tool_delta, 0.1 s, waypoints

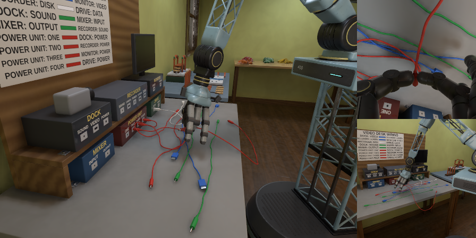R 44 340 796, -23 97 -10, 26 -3 -96, 4, tips 0 -16 158, 30 95 176, 0 11 162, -30 95 176. Camera 421, 1 35 94, 100 -2 0

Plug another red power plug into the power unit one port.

R461473522506496516496t500519487i500499500m500469476r500500500
